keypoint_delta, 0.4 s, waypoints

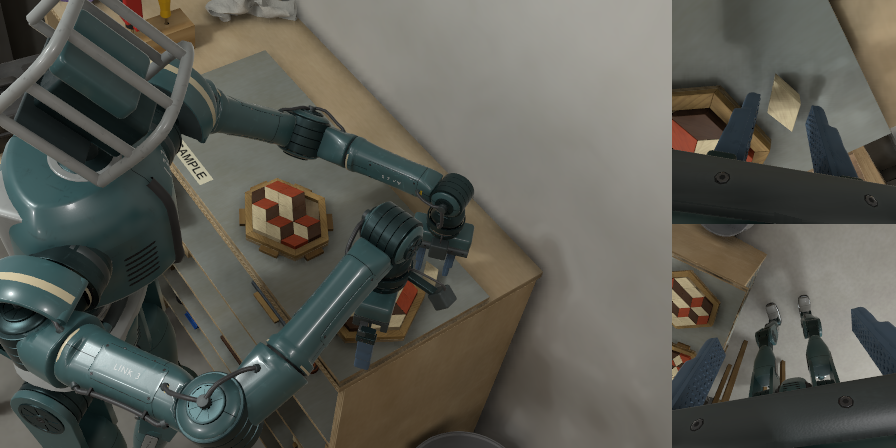R 146 1131 743, 0 100 0, -26 0 -96, 110. L 309 1479 1115, -1 100 0, 98 1 -22, 41. Base. Camera 1527, 6 77 63, 100 -8 0

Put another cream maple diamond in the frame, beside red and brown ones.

R500500500 L500511500480500504519500495 B500500500
